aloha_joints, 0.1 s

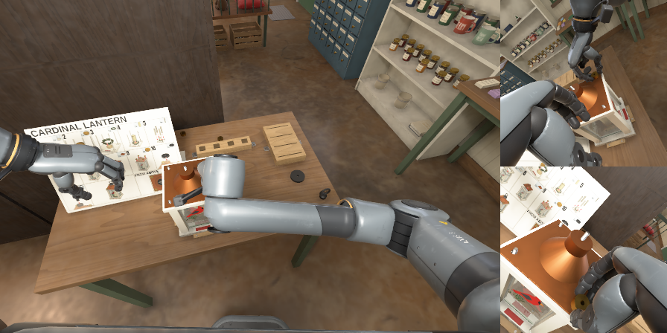R joints 43 23 -72 114 14 -82 69, 448 108 1066, -1 1 -100, 93 37 -1, 16, tips 16 29 123, 25 63 124, 6 61 124, -13 41 57. L joints 94 124 -122 120 -47 46 104, 385 329 1168, -1 1 -100, -50 87 1, 45, tips 17 -16 123, 26 -77 125, 6 -77 125, -13 -40 66. Torso joints 852. Base. Head 1 53. Camera 124 1 1599, 61 1 -80, 2 -100 0
[1.642, 2.163, -2.123, 2.094, -0.819, 0.800, 1.823, 0.46, 0.017, -0.016, 0.123, 0.026, -0.077, 0.125, 0.006, -0.077, 0.125, -0.013, -0.040, 0.066, 0.753, 0.410, -1.264, 1.983, 0.248, -1.439, 1.201, 0.17, 0.016, 0.029, 0.123, 0.025, 0.063, 0.124, 0.006, 0.061, 0.124, -0.013, 0.041, 0.057, 0.852, 0.000, 0.000, 0.000, 0.016, 0.921]

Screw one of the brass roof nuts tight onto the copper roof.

[1.641, 2.159, -2.126, 2.091, -0.816, 0.797, 1.820, 0.46, 0.017, -0.016, 0.123, 0.027, -0.077, 0.125, 0.006, -0.077, 0.125, -0.013, -0.040, 0.066, 0.731, 0.238, -1.270, 1.864, 0.112, -1.744, 1.542, 0.01, 0.019, 0.044, 0.119, 0.024, 0.054, 0.121, 0.006, 0.054, 0.121, -0.013, 0.043, 0.056, 0.853, 0.000, 0.000, 0.000, 0.016, 0.921]
